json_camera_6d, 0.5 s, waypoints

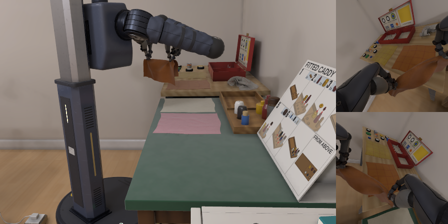R 14 -276 1584, -7 93 36, 67 -22 71, 0, tips 19 51 122, 18 64 124, 6 45 62, -10 43 56, -22 42 51. L -113 -311 1702, 13 97 22, -66 25 -70, 0, tips 13 -44 125, 22 -47 124, 6 -56 127, -10 -43 56, -22 -42 51. Base. Camera 1150, -3 -96 -29
{"right": {"position": [0.014, -0.276, 1.584], "rotation": [-0.740, -0.289, 0.607, 0.669, -0.224, 0.709], "gripper": 0.000, "thumb": [0.019, 0.051, 0.122], "index": [0.018, 0.064, 0.124], "middle": [0.006, 0.045, 0.062], "ring": [-0.010, 0.043, 0.056], "little": [-0.022, 0.042, 0.051]}, "left": {"position": [-0.113, -0.311, 1.702], "rotation": [0.737, 0.060, -0.673, -0.664, 0.250, -0.705], "gripper": 0.000, "thumb": [0.013, -0.044, 0.125], "index": [0.022, -0.047, 0.124], "middle": [0.006, -0.056, 0.127], "ring": [-0.010, -0.043, 0.056], "little": [-0.022, -0.042, 0.051]}, "base": [0.000, 0.000, 0.000]}

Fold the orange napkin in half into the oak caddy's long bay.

{"right": {"position": [0.014, -0.276, 1.584], "rotation": [-0.740, -0.289, 0.607, 0.669, -0.225, 0.709], "gripper": 0.000, "thumb": [0.019, 0.069, 0.111], "index": [0.020, 0.043, 0.116], "middle": [0.006, 0.046, 0.062], "ring": [-0.010, 0.044, 0.056], "little": [-0.021, 0.041, 0.052]}, "left": {"position": [-0.113, -0.311, 1.702], "rotation": [0.737, 0.060, -0.673, -0.664, 0.251, -0.705], "gripper": 0.000, "thumb": [0.018, -0.069, 0.115], "index": [0.020, -0.037, 0.120], "middle": [0.005, -0.042, 0.120], "ring": [-0.010, -0.043, 0.056], "little": [-0.021, -0.041, 0.051]}, "base": [0.000, 0.000, -0.321]}
